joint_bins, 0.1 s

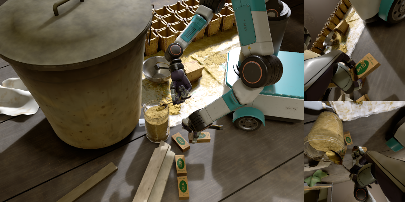R joints 38 -2 -66 69 70 -46 140, 325 295 243, 3 100 -3, -56 -1 -83, 0, tips 15 41 121, 23 54 121, 6 55 122, -8 29 64, -17 31 56. L joints -4 43 -19 77 97 -30 -120, 238 344 86, 8 15 -98, -25 96 13, 36, tips 15 -19 122, 24 -71 123, 6 -71 122, -8 -28 65, -16 -31 57. Torso joints 6. Camera 183 1193 1204, 18 -67 -72, -98 -22 -4

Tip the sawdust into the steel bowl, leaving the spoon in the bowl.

131 128 126 123 145 130 127 0 128 128 128 128 128 128 128 128 128 128 128 128 128 128 128 128 128 128 128 128 128 128 60 128 128 128 128 128 128 128 128 128 128 128 128 128 128 128 128
